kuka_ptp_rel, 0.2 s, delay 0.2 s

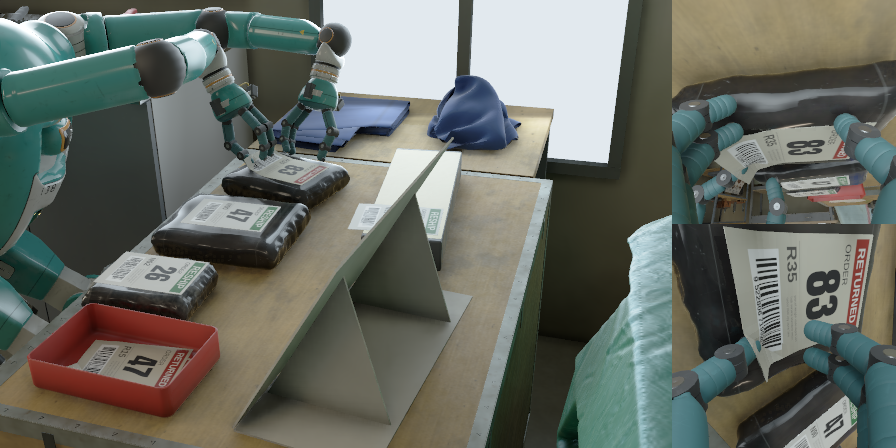R joints 134 28 -87 94 75 -97 123, 534 42 80, 44 -25 -86, 76 -41 51, 32, tips 0 -26 146, 12 23 147, -12 23 147. L joints 115 50 -71 54 -61 91 -7, 622 111 63, -26 -44 -86, 80 -59 6, 71, tips 0 47 146, 12 -43 146, -12 -39 146. Torso joints 283. Base. Camera 794 -1515 713, -6 89 -45, 100 5 -3

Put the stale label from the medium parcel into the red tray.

R: PTP_REL {A1 0.29, A2 0.25, A3 -0.08, A4 -0.02, A5 0.29, A6 0.11, A7 -0.24}
R: GRIP(29.0)
R: SET_thumb({thumb_x 0.0, thumb_y -3.2, thumb_z 0.2})
L: GRIP(71.7)
L: SET_thumb({thumb_x 0.0, thumb_y -1.0, thumb_z -0.7})
L: SET_middle({middle_x 0.0, middle_y -1.1, middle_z 0.1})
SET_base({forward 0.3, left 0.2, turn_left 0.03})
